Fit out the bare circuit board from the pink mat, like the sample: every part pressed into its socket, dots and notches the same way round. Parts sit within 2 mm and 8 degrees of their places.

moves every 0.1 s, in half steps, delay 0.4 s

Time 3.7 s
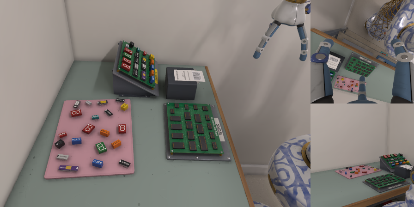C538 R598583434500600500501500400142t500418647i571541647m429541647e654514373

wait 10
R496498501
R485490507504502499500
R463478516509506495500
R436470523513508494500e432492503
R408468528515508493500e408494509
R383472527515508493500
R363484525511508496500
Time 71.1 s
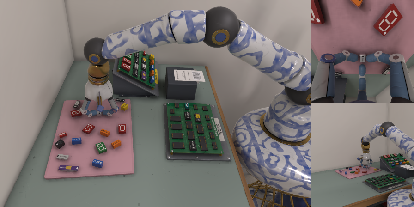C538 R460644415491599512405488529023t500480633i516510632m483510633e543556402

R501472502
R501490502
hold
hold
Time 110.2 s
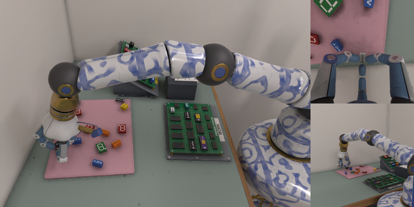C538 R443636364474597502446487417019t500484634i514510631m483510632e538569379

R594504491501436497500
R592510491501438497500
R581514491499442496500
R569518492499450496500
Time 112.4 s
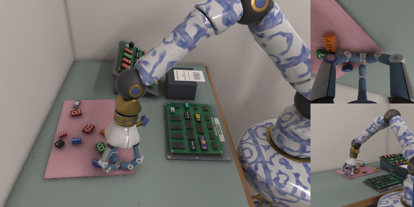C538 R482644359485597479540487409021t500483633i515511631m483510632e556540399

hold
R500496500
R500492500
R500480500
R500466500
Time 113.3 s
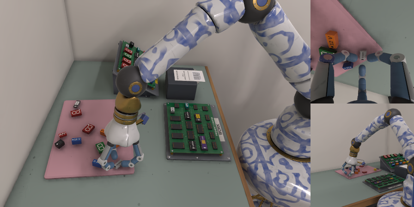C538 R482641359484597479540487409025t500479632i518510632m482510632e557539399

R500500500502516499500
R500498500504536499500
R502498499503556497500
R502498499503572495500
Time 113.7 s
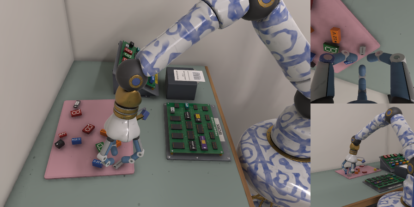C538 R482637359484597479540487409025t500479632i518510632m482510632e559537399

R502498499503584495500
R502498499504590494500
R503498501502592493500
R501500502500592494500
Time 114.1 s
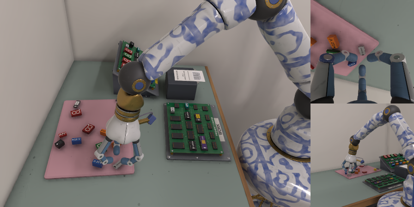C538 R482637360481597486510488401025t500479632i518510632m482510632e560535394

R501500502499592492500
R500498500498592492500
R500500500496594495500
R501500502496594495500
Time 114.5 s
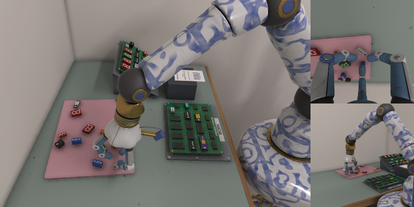C538 R482637360482598500447490416025t500479632i518510632m482510632e562534382

R501500502494592496500
R503500501494592496500
R503500501492592496500
R501500504493592498500
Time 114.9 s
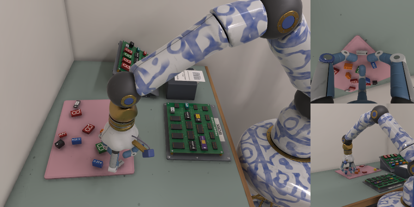C538 R483637360490599508405493470025t500479632i518510632m482510632e560537374

R501500504494592500500
R501500504492590502500
R501500504492582502500
R503500501494572502500
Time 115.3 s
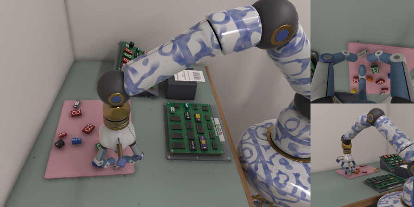C538 R483637361499600507407497537025t500479632i518510632m482510632e558540370

R503502501496554501500
R503502501499536503500
R501500502499520503500
hold
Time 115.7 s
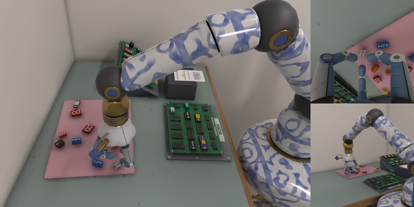C538 R484637361501600501447499585025t500479632i518510632m482510632e558541368

hold
hold
R503510501500498500500
R504520505500496500500
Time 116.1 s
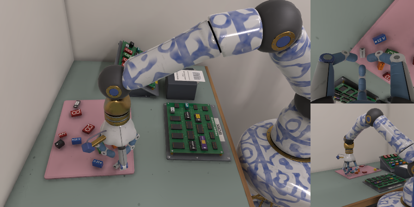C538 R484637361500600500469500595025t500479632i518510632m482510632e559541367

R504524505
R501524502
R499522498
R499516498
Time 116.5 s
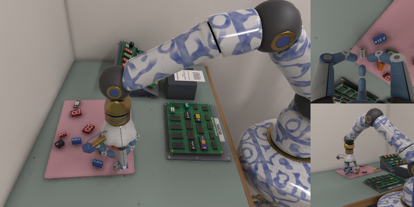C538 R484639362500600500468500595025t500479632i518510632m482510632e558541367

hold
hold
hold
Rt500502501i499499500
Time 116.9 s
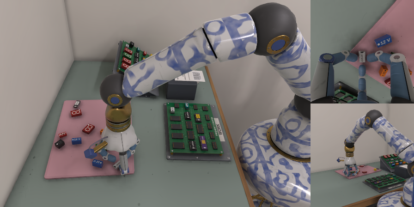C538 R484644362500600500467500595025t500479632i518510632m482510632e557542367

Ri497498498
Rt500503500
Rt500504499i497498498
Rt500504499i497498498
Rt500504499
Rt500504498
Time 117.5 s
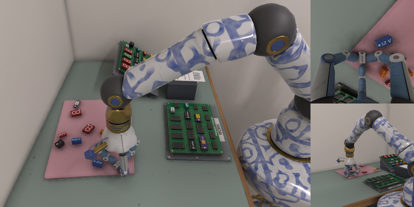C538 R484644362500600500467500594023t500481633i516509631m482510632e557543367

Rt500504498
Rt500504498
hold
hold
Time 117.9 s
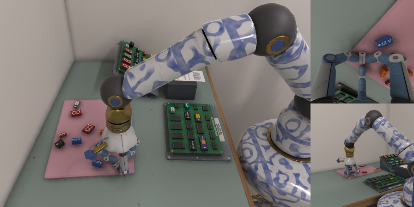C538 R484644362500600500467500594020t500484633i514509631m482510632e557543367

R501496502
R501488502
R500468500
R500454500
R500466500
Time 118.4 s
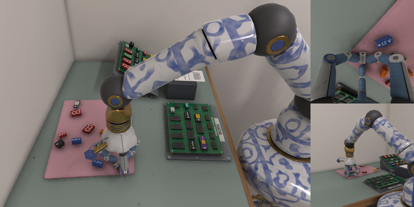C538 R484644362500600500467500594020t500484633i514510631m482510632e557543367

R500488500
hold
hold
R508480506500494500500
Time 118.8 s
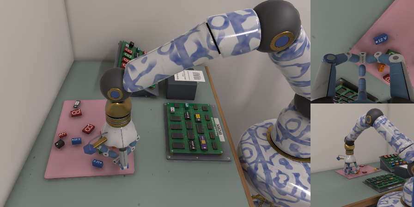C538 R484638362499600500467500594020t500484633i514510631m482510632e559540367

R521460512500486500500
R544452526500478500500
R567456537500470500500
R587464548501466502500
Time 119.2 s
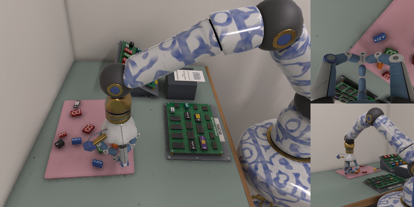C538 R484637362500600500467500594020t500484633i514510631m482510632e559540367

R598476555503464501500
R603488559502462499500
R606496560502462499500
R605506558502464499500
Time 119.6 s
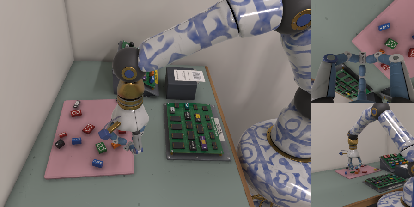C538 R493628367499600500453500588020t500484633i514510631m482510632e568531372

R603516557500464500500
R588528551500466500500
R572536542502472499500
R548538526501478497500
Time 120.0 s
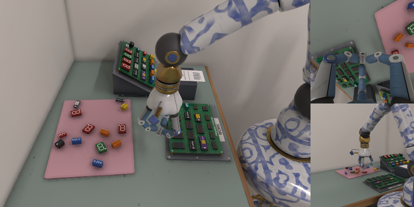C538 R514624379497600500431498572020t500484633i514510631m482510632e586519380

R526534515499486498500
R508522506500492500500
hold
hold
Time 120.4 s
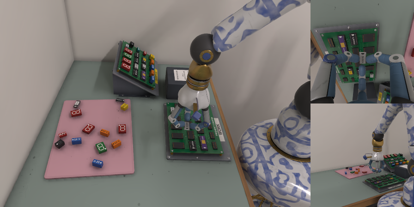C538 R533630390496600499416497554020t500484633i514510631m482510632e599515386

hold
R501508502502502493500
R501516502501502489500
R498518501501502491500
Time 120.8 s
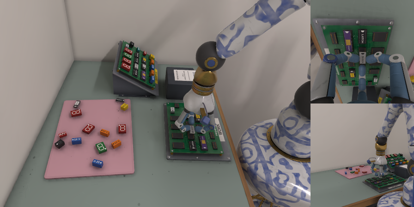C538 R536634392496600499412497547020t500484633i514510631m482510632e598515387

R498516501501500496500
R500512500
R500508500
R500506500
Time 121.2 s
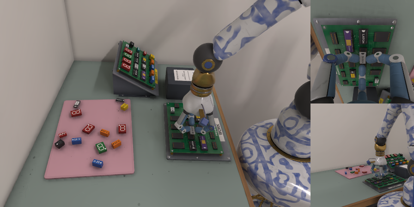C538 R536636392500600500412500548020t500484633i514510631m482510632e595516386

R500506500
hold
hold
Rt500502499i499498499
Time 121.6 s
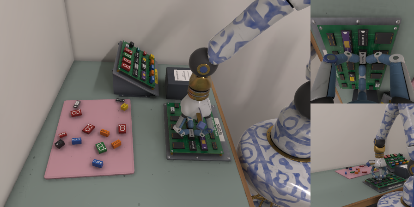C538 R536639392502600500412502548020t500484633i514510631m482510632e592517385

Rt500501500i499499500
Rt500499500i501500500
R498500501t500498500i501501500m499501500
R498496501t500497500i502501500m498501500
R498492501t500496500i502501501m499501500
R500488500i502500501m501500500
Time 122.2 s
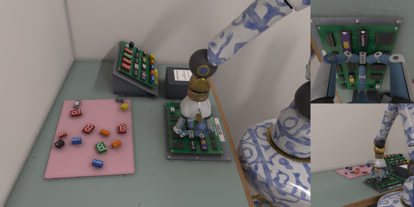C538 R536640392502600500412502548020t500484633i514510631m482510632e591517385

R500488500m501499500
Ri501499501
hold
Ri501500501
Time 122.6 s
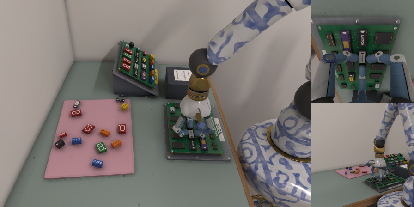C538 R536639392502600500412502548024t500481633i516511631m481511632e591517385

hold
Rt500503499i498499500m502499500
R499500496501500502500t500505499i496497500m504498500
R499500492499500503500t500505500m504498500
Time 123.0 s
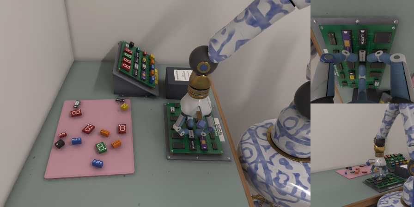C538 R536638392502600500412502548025t500480633i518510632m482510632e593517385

R500500494499500503500t500504500i496498500m504498500
Rt500504500i496498500m504498500
Rt500504500i496498500m504498500
Rt500504500i496498500m504498500
Rt500500499i499499499m501499499
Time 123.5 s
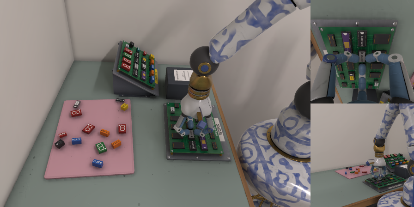C538 R536638391501600500412501548017t500485633i514508632m485508632e593517385

Rt500502498i496497497m504497497
R500504500t500501500i499499500m501499500
R500510500t500503499i496498498m503498498
R500518500t500504498i494497497m506497497
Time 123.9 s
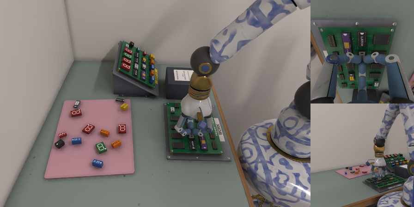C538 R536638391500600500412500548007t500489632i510506633m490506633e593516385

R502522499t500500501i500500501m500500501
R502522499t500500501i499500501m501500501
R500530500t500502499i496498498m504498498
Rt500504499i493496497m507496497
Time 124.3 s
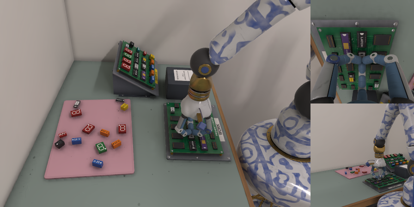C538 R536639391500600500412500548001t500491631i507504631m492504631e592517385

hold
R502526499i494497498
hold
R502524499
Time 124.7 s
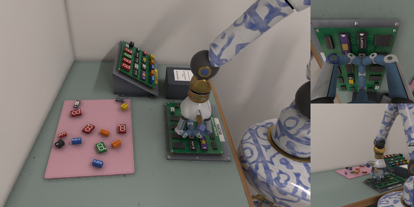C538 R536640391500600500412500548001t500492629i507503629m492504629e591517385

R500508500t500501501i497499500m504498500
R500490500t500496503i503503503m498501503
R500480500t500493503i506505503m494503503
R502470499t500494502i506505502
R500466500i505503502
R500466500m498501501
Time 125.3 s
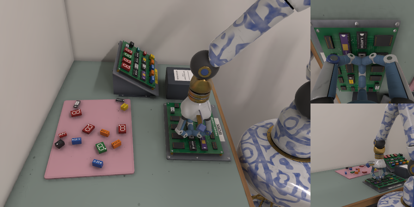C538 R536640391500600500412500548000t500492629i507503629m493504629e591517385

R500478500
hold
hold
hold
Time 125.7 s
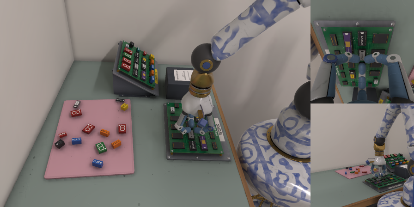C538 R536635391500600500412500548013t500485632i512507632m487507632e596516386

R480488504502486499500t500497500i502501500m498502500
R456476508506472500500t500491500i507504500m493505500
R427476515508458499500t500491500i507504500m493505500
R406482520509446501500
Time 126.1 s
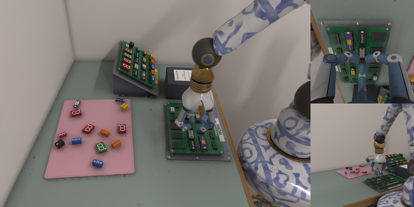C538 R536632391500600500412500548015t500485632i514508633m487507632e598515386

R388488524509436503500m497501500
R378490525510430505500
R373494524511430507500
R372496527511430507500
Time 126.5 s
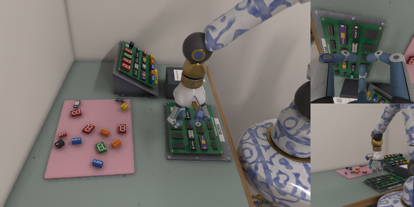C538 R527628393500600503405499530028t500477632i519511633m482511632e593517385

R375500528509428510500
R375504528508428512500
R375506528506430513500
R372508527504428513500
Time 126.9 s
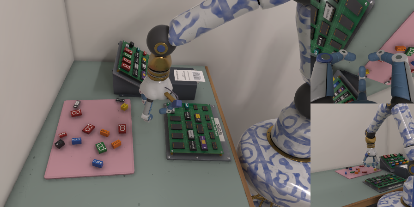C538 R502626398495599509402497481033t500475632i521512633m479512633e576523385

R372514527502428514500
R376518527502430514500
R387524526501436515500
R404528523500446513500
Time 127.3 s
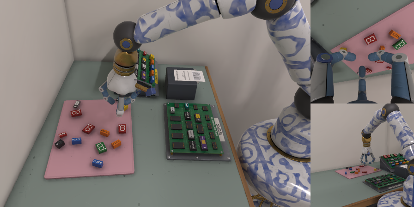C538 R475626403484598509425494434033t500475632i521512633m479512633e561535391

R434532517499458511500
R459532509499470509500
R480518504498484507500
hold
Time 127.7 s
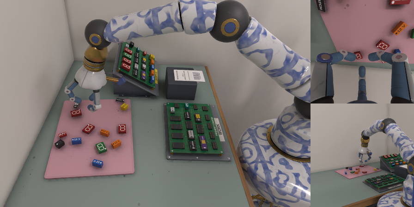C538 R449630409474597500467491406033t500475632i521512633m479512633e546555401

hold
hold
R497502497
R494504494
